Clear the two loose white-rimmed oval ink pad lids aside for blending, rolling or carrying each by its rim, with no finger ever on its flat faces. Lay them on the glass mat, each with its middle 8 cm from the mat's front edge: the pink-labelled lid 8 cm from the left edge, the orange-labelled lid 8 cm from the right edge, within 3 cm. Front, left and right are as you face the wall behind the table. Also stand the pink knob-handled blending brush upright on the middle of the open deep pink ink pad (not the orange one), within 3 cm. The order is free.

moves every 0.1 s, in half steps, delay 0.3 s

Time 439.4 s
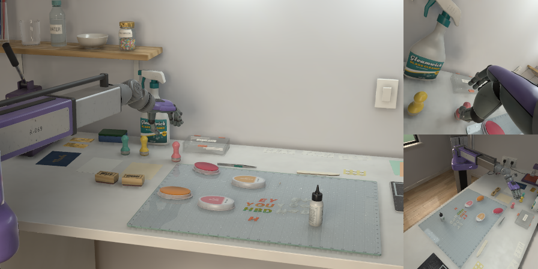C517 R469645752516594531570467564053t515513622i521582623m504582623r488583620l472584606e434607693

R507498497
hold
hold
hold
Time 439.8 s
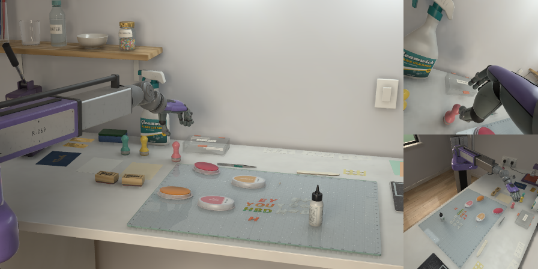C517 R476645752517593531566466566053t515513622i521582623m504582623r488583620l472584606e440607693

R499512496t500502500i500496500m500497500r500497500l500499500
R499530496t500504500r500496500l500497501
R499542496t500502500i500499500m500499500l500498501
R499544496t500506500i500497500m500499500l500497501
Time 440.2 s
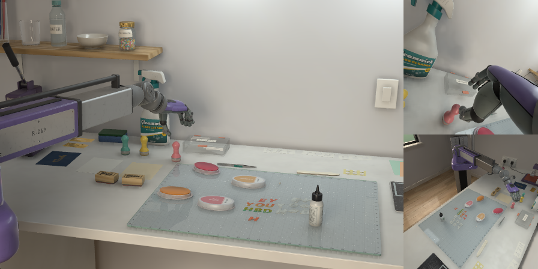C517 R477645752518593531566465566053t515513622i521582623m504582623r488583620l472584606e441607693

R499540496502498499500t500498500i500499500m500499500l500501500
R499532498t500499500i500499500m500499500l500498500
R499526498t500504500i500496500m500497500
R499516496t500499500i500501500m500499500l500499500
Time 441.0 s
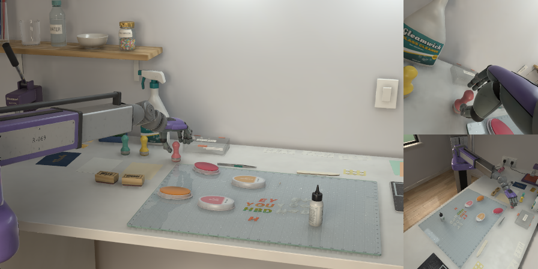C517 R476660751518593532566465566044t515518622i521576623m504577623r488579620l472580606e441620692

Rt500501500i500498500m500498500r500498500l500501500
Rt500504500i500494500m500495500r500494500l500498500
Rt500508500i500491500m500491500r500491500l500494501
Rt500510500i500490500m500489500r500489500l500491501
Rt500511500i500489500m500489500r500489500l500489501
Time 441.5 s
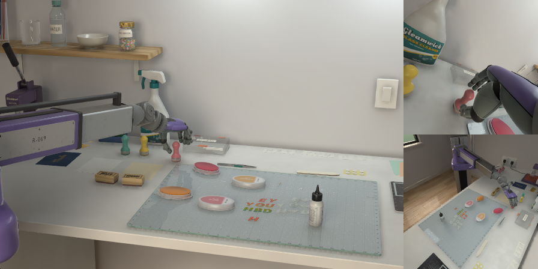C517 R476660751518593532566465566044t515517622i521577623m504577623r488578620l472579607e441620692

Rt500510500r500494500l500489500
Rt500509500m500495500r500494500l500492500
Rt500501499i500498500m500500499r500494500l500494500
Rt501506497i500494499m500499499
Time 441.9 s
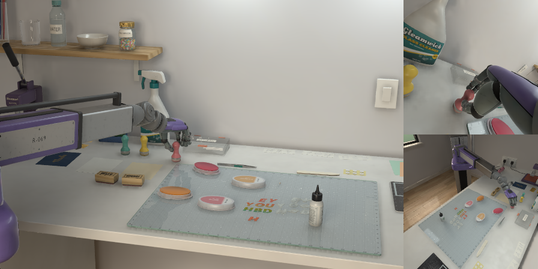C517 R476660751518593532566465566022t515528622i521565623m504564623r488565620l472568608e441620692

Rt501511495i500492498m500497498
R499496498t502513495
R501482497t502513496i499491498m500496499r500499500l500499500
R500466496i499490498l500498500
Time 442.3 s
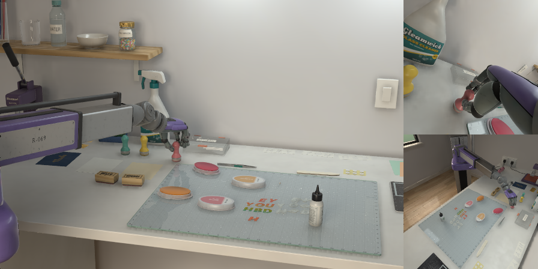C517 R476660751518593532566465566020t515529622i521564623m504563622r488559620l472561608e441620692

R504454492r500499500
R507448491t501510497i499491498
R508456488t501509498i500493499m500498500
R508466488m500499500
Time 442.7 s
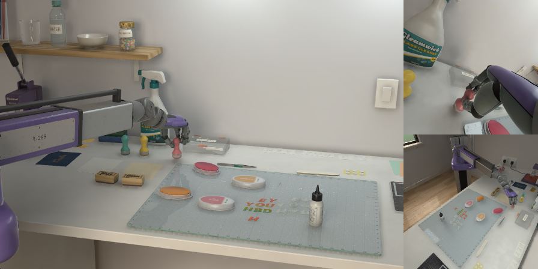C517 R477656751518593532566465566018t515530621i521564623m504562622r488558620l472559608e441618692

R505480492
Ri499494499
hold
hold
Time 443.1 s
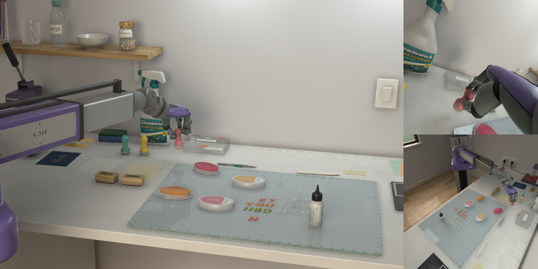C517 R478648749518593532566465567019t515529622i522563623m504562623r488558620l472559608e442610690

R511496485
R525496469500496500500
R539496456500490500500
R546496446500486500500
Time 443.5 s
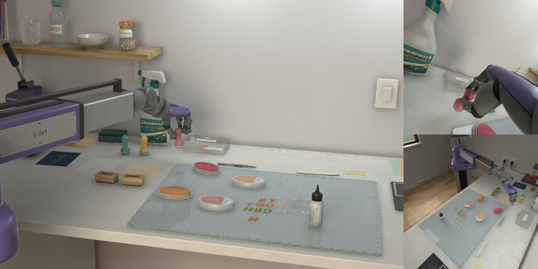C517 R479648749518593532566465567019t515528622i521563623m504562623r488558620l472559608e442609690

R555496437500484500500
R558498433500484500500t502512496m500498499
R557504436500486500500t503513496i500493499
R550512445500488500500t503514495i500492498
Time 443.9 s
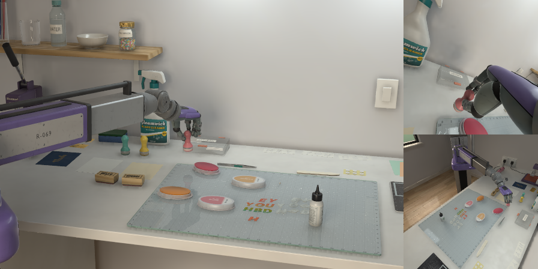C517 R487648739515593533561465571019t515528622i521563623m504562623r488558620l472559608e450609681

R538520458500492500500
R525526469
R513526482i499491498m501497499
R504520492
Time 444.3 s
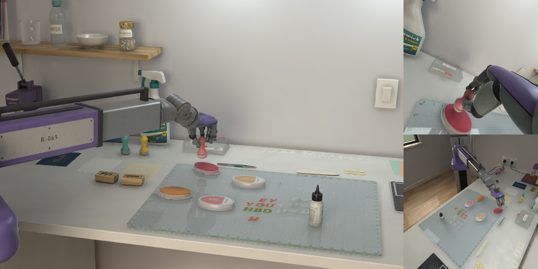C517 R499650727512593534553465577018t515529622i521564623m504561622r488558620l472559608e464610669

R499510498
Rt501510497i499491498m500498499
Rt500508498i499492498
hold
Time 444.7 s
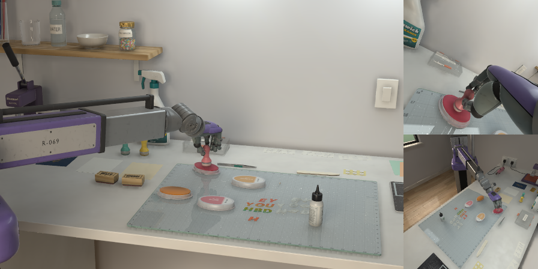C517 R501655725511593534553465577018t516530621i521564623m504562623r488558620l472559608e467615665

Ri500493499
Rt500500501i500505500m500503500r500501500
Rt497480504i500533497m500522501r499513502l499505500
Rt502451497i501553487m500548494r498540499l494525498
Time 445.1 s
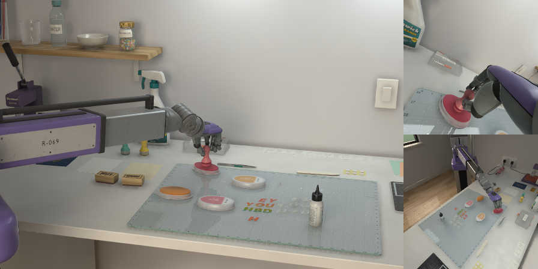C517 R501655725511593534553465577018t515529622i521564623m504561622r488558620l472559608e467615665

Rt499442487i500554479m500558485r499560489l493546488
Rt500454481i500537478m500547481r501559479l496555473
Rt499477485i500517486l499539474
Rt500490490m500510492l502521480
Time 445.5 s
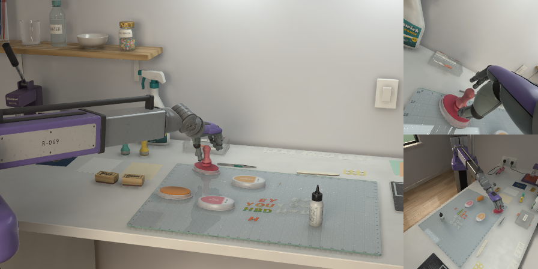C517 R501655725511593534553465577085t515499625i521604618m504594622r486583622l469573608e467616666

Ri500502497m500504496r500506495l502507491
Rl502504494
R499494496t500501501i500497503m500499502r500497502l502498502
R500480496t500506504i500493507m500495506r500493506l503495507
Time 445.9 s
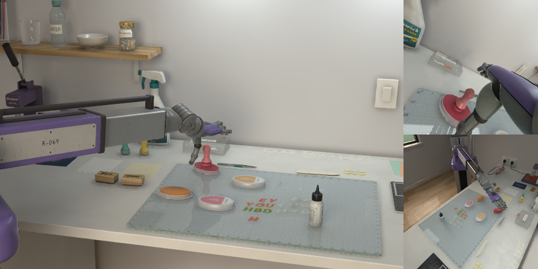C517 R501655725512593534553465577093t515464606i521630600m504630604r488631601l467621580e467616666

R504464492t500508507i500490509m500492508r500490509l503492510
R522460479496496501500t500510509i500489509m500490509r500489509l502493508
R542464463492492501500t500512508i500489508m500489508r500489509l501493507
R555484454486486503500t500510505i500489507m500488508r500489508l501492507
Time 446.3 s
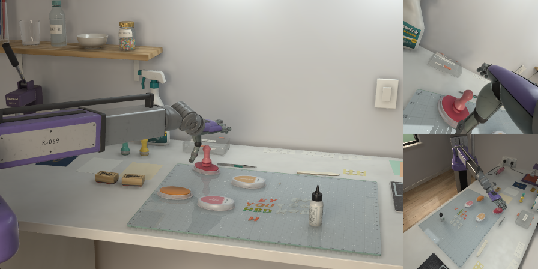C517 R502653725512593534553465577093t515466607i521626604m504628607r487627604l470620583e467614665

R558502450480482503500t500510504i500489507m500488507r500489507l501491508
R558516450475478503500t500507503i500489506m500489507r500488505l500490508
R558522450475478501500t500505502i500489506m500489505r500488503l500491506
R558526450474478499500t500503502i500490504m500489503r500494502
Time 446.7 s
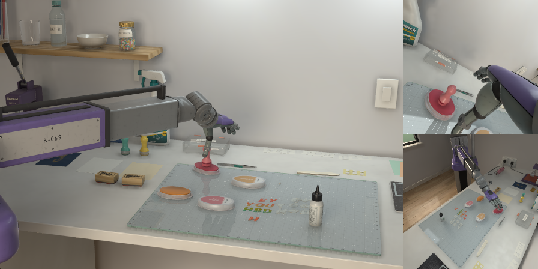C517 R511648717508596527547472584093t515479616i521612614m504615617r488614615l471610592e476607661

R553526454476480498500t500506503i500497501m500496501r500496500l500496502
R548526458478482500500t500508502i500499500m500496500r500496500l500499501
R545528460480484499500t500510501i500498501m500497500
R538532464489490498500t500503500l500501500
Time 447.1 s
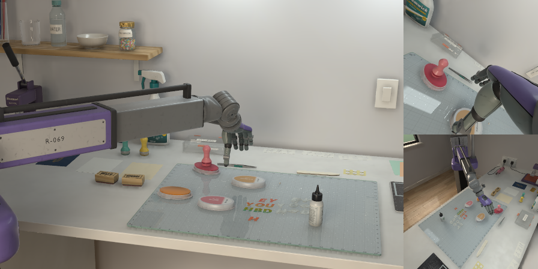C517 R523654706504599510532489594093t515486620i521599620m504601623r488602620l472600599e494606658

R528530472t500502500i500501500l500499500
R515524484t500502500i500501500l500497501
R506518493t500503501i500499501
R499512498t500508501i500495501m500499500
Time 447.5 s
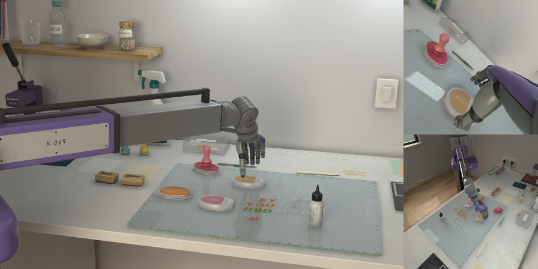C517 R532661698505600499523500597088t515495622i521597621m504598623r488598619l471600600e506608657

R499504498t500499500i500499500m500501500l500505498
R499500498t500503500i500499500m500499500l500503499
Rt500498499i500502500m500500499l500500501
Rl501496502
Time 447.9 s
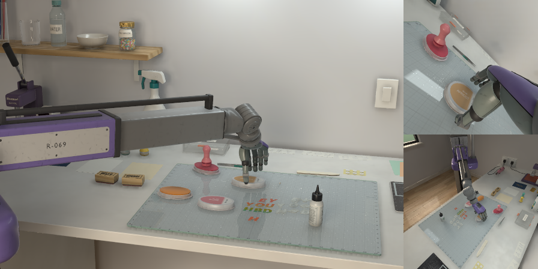C517 R534665697505600499523500597082t515500623i521595621m504597623r488598619l472597601e508612655

Rm500501500
R499498498
R497508499
R496520500
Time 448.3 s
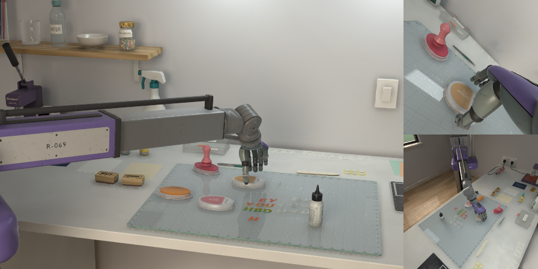C517 R534665697505600499523500597084t515498622i521597621m504597622r488598619l472597601e508613655

R496522500
R497514499
R497506499
hold
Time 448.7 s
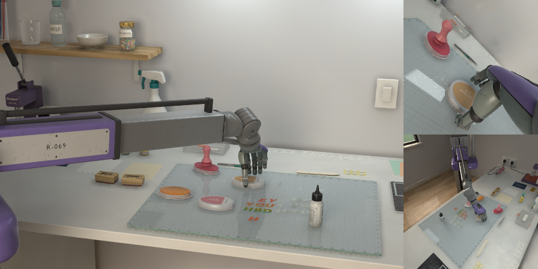C517 R533668697505600499523500597085t515498622i521597621m504598623r488598619l472596601e508615655

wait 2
Rt500503500i500497501m500497500r500496500
Rt500507500i500493501m500493500r500493500l500498501
Rt500510500i500491502m500490500r500490500l500495502
Rt500512500i500490501m500489500r500489500l500493503
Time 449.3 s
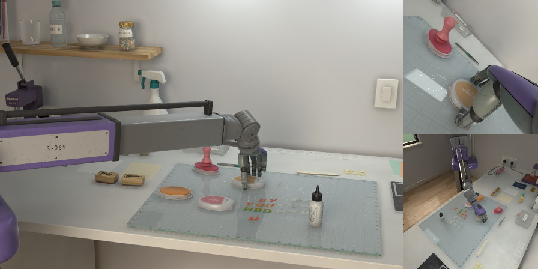C517 R533669698505600499523500597085t515498622i521597621m504598623r488598619l472596601e507617656

Rt500502500m500501500r500495500l500492503
Rt500504500i500493500m500501500r500495500l500492503
R499500498500500500500t501509500i500492500m500501500
Rt501513500i500492501m500497500
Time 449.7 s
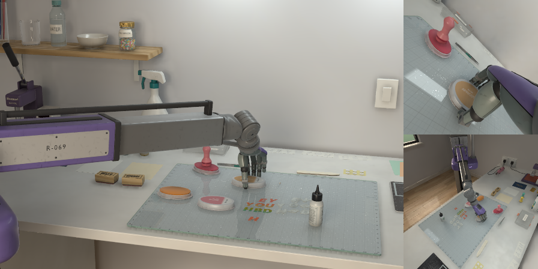C517 R533669698505600499523500597066t515507622i521587623m504587623r488586619l472591604e507617656

R499492496t501515499i499490500m500495499
R499480496t501515499i499489500m500495500r500496500l500497501
R502468495r500498500
R504458492m500498500
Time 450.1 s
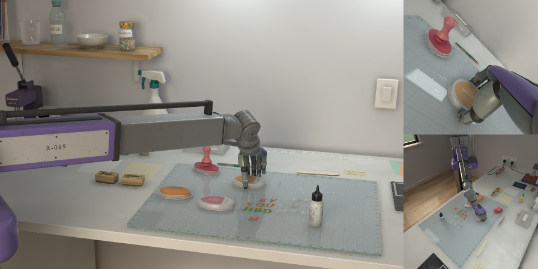C517 R533669698505600499523500597065t515507622i521585623m504588623r488584619l472584606e507617656

R506460487r500498500
R507470485
R507480489
R502488495
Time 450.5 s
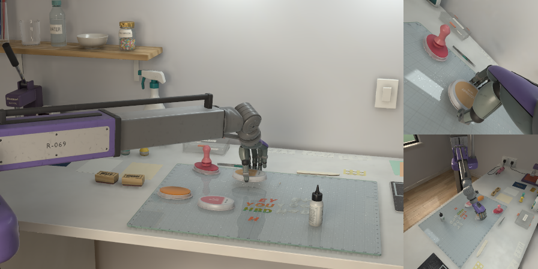C517 R534663697505600499523500597063t515508622i521585623m504586623r488583620l472581607e508612655

hold
hold
hold
R509484484t499513498
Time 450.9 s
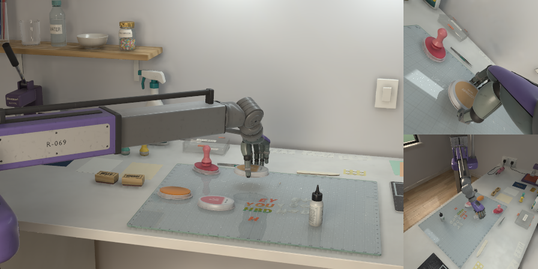C517 R535660695505600499523500597063t515508623i521585623m504587623r487583620l472581607e509608653

R520470467500502500500
R532458449500508500500
R542454435500514500500
R552454421500520500500
R554458416500522500500
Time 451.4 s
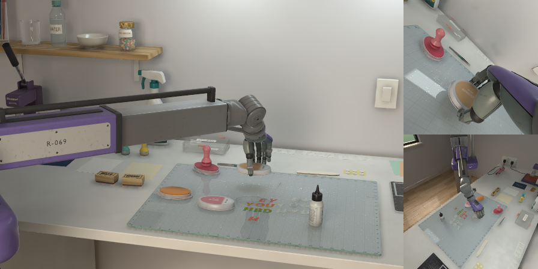C517 R537657692505600499524500597063t515508623i521585623m504587623r487583620l472581607e510605651

R557460412500524500500
R559464412497524499500
R557468412497524499500
R557468412500524500500
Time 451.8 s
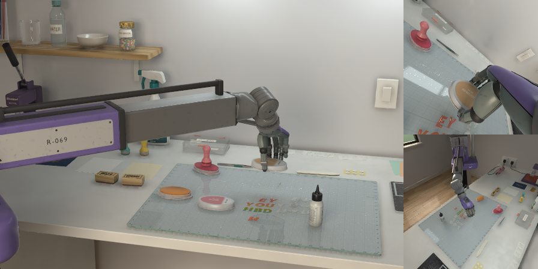C517 R547648677504600499536500593063t515508623i521585623m504587623r487584620l472581607e516598638

R559468412500524500500
R560472409499526498500
R558476410499526498500
R558478410499524498500
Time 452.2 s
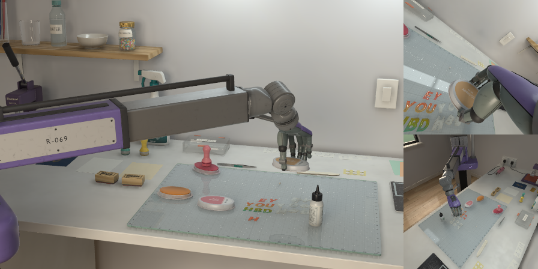C517 R560641658504600497553500585063t515508623i521585623m504587623r487584620l472581607e523591624

R560486409500524500500
R559494407500526500500
R556510411499524498500
R552530416499524498500
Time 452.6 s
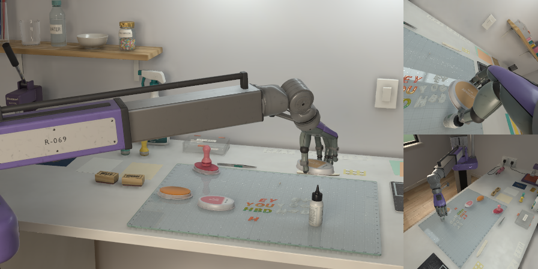C517 R573636639504600496568500574063t515508623i521585623m504587623r487584620l472581607e531587610

R541560433497524499500
R527582453499522498500
R514594474500518500500
R506592487500512500500
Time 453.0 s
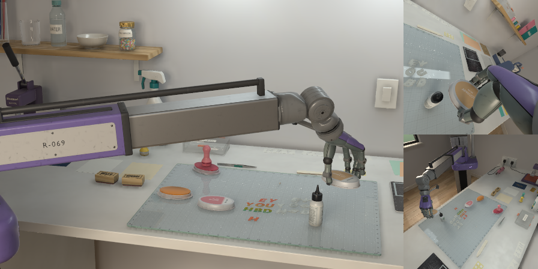C517 R586638620503600496580500560063t515508623i521585623m504587623r487584620l472581607e540589597

R502578493499506498500
R499562496
R497544499
R498532501
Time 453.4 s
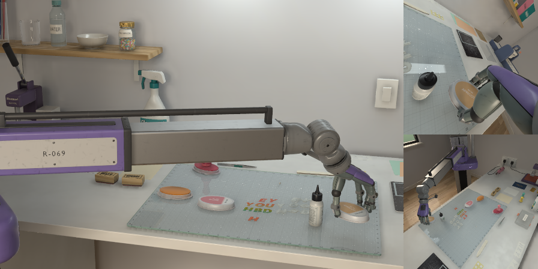C517 R591658613502600496587500549063t515508623i521585623m504587623r487584620l472581607e542606593

R498514501
hold
hold
hold
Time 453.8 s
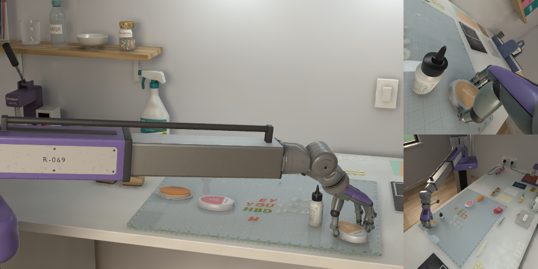C517 R591669613503600496588500548063t515508623i521585623m504587623r487584620l472581607e542616593

hold
R498498501
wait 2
R497498499
hold
Rt500509499i500491500m500498500r501498500
Rt500503500i500497500m500499500r500499500
R497498499500498500500t500499500i500501500m500501500r500501500
Rl500501500
Rt500499500i500501500m500501500r500501500l500502500
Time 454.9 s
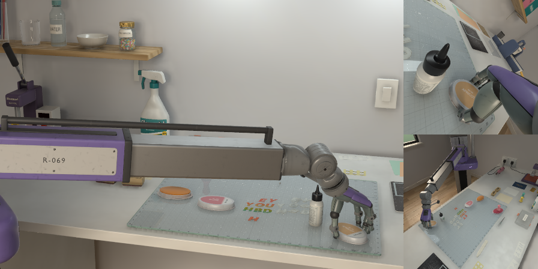C517 R590669613503600495588500548063t514508622i521586623m504587623r488584620l472581607e542617594

Rt500499500m500501500r500501500
Rt500497500i500503500m500503500r500503500l500503499
R499494498t500493499i500506499m500507500r500508500l500508498
R497488499t501489499i500508499m500509500r500511500l500512496
R496470501t501490499i500509498m500511500
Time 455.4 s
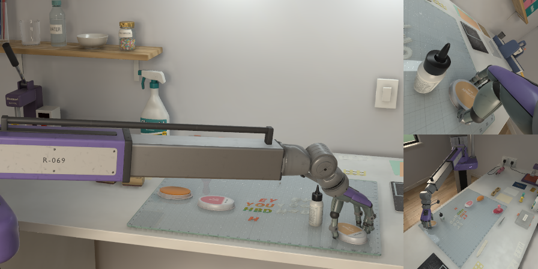C517 R590669613503600495587500549067t514506623i521588623m504588623r487585620l472582606e542617594

R489450506500498500500t501491500i500509498m500511500r500510500l500510495
R469438520500490500500t500492499i500510497m500511498r500509499l500510494
R448436532499480498500t500491497i500511495m500511495r500511497l500511493
R439446538497464497500t499490495i500510494m500511494r500512495l500508495
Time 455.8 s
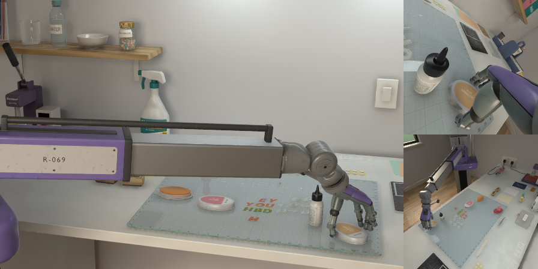C517 R590667613503600495587500549085t515496622i521596621m504598623r487595620l472593603e542614594

R437464538495446498500t499493497m500507496r500510496l500505496
R439476536497438497500t500496498m500502499l500504497
R438484534496436495500
R437490532496436495500i500501500
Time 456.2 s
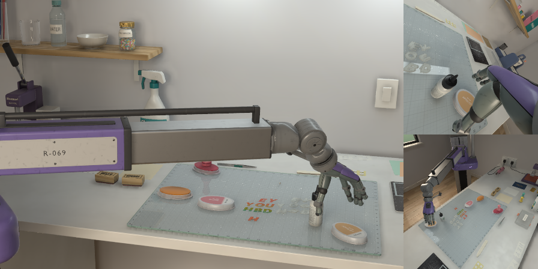C517 R581654619505600495579500562093t515486619i521609617m504611619r487608617l472605596e534603596

R437494532499436496500
R437498532499436496500
R435502533498436494500
R435504531500436494500
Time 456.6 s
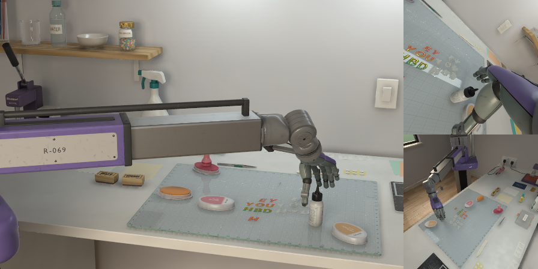C517 R568651627511599494542500591093t515482617i521612614m504614618r487614615l472609593e529600597

R436506528500436496500
R436508528500436496500
R435510531502436495500
R436510528503436497500
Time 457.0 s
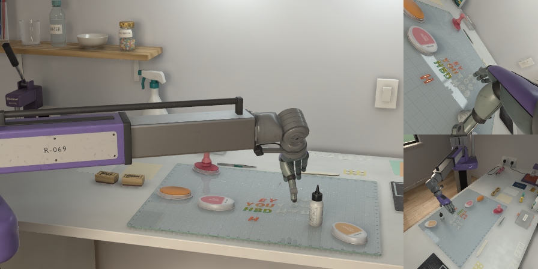C517 R555651634518598500496501600093t515482617i521612614m504614618r487614615l472609593e526600600

R436510528503436497500
R436510528503436497500
R436512528503436497500
R438512528506436498500
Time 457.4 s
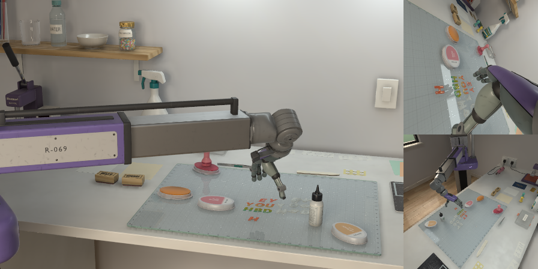C517 R541653641520598510451501587093t515482617i521612614m504614618r487614615l472609593e524602606

R438512529506438498500
R437516530504444499500
R436520528504452499500
R440524527503468501500
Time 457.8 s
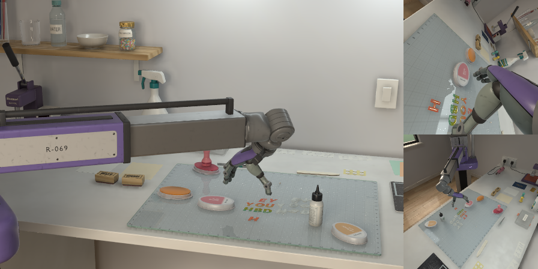C517 R527655648516596521416501555093t515482617i521612614m504614618r487614615l472609593e521605616

R447526524501486502500
R467524515500496500500
R485520506
R494514500
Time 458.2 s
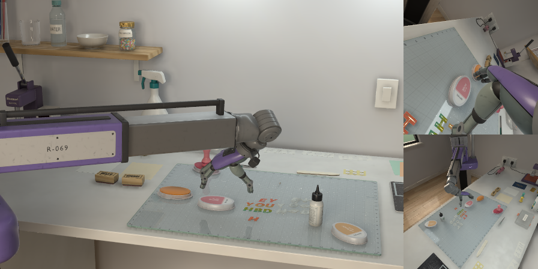C517 R514660654508596528403502523093t515482617i521612614m504614618r487614615l472609593e514609626

R497506499
R499500498
hold
R499498498
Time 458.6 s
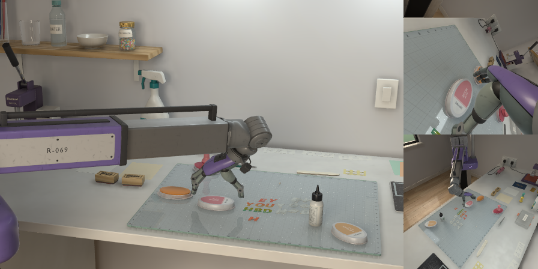C517 R509664657508596528402502522093t515482617i521612614m504614618r487614615l472609593e510613629

hold
R499500498
R497510499500502500500
R497520499500504500500
R497522499
R497518499
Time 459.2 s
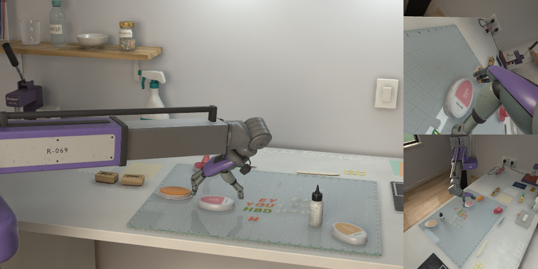C517 R509665657508596528402502522093t515482617i521612614m504614618r487614615l472609593e510613629

hold
hold
R499498498
hold
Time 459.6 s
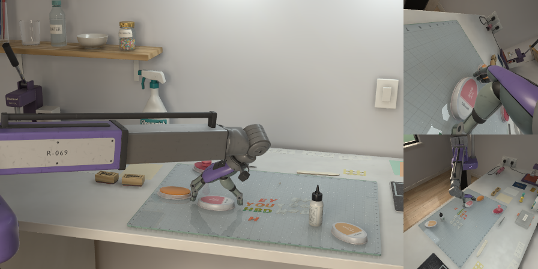C517 R509670657508596528403501523093t515482617i521612614m504614618r487614615l472609593e510617629

Rt500502501i500497501m500499501r500496502l500498501
Rt500505503i500494503m500495503r500493504l500495504
Rt500509505i500491505m500492505r500490504l500492505
Rt500511504i500490505m500490504r500492503l500492506
Ri500495502m500495502l500496503
Rt500498499i500501500m500496501r500497500
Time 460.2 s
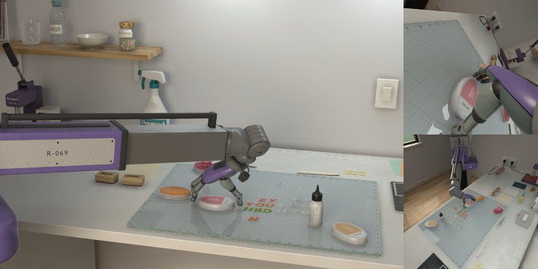C517 R509670657508596528403501523093t515483618i521610615m504612619r487611617l472607594e510618629

Rt500495498i500501500m500499500r500496500l500498501
Rt500502500i500497501m500498500l500497502
Rt500510502i500493502m500496500r500499500l500498501
Rt500515503i500492502m500495501
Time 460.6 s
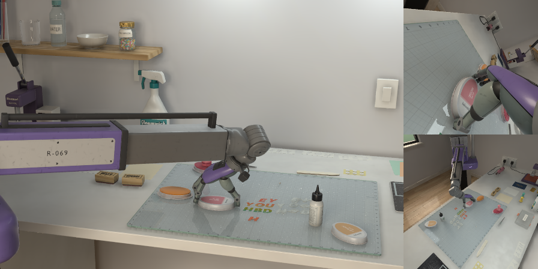C517 R509670657508596528403501523093t515490621i521605618m504604623r487603619l472600599e510618629

R499496498t501512502r500499500l500499500
R499486498t501513503i499489504m500493501r500496500l500497501
R497474497m500492500r500495500l500497502
R493464494
